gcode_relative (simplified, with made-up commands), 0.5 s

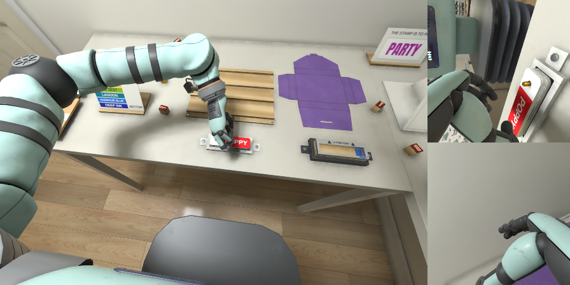R 488 -148 352, 58 70 -42, 78 -62 3, 81, tips 13 -10 103, 18 89 104, 3 90 105. L 405 2 50, -1 -56 -83, 100 2 -3, 22, tips 13 -15 90, 14 -64 91, 5 -36 62. Base. Camera 183 9 458, 44 9 -90, 13 -99 -3

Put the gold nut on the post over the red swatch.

T1 G91 G1 X0.0 Y0.4 Z0.0
T2 G91 G1 X31.4 Y21.5 Z25.6 A8.1 B-0.4 C32.8 S22.4
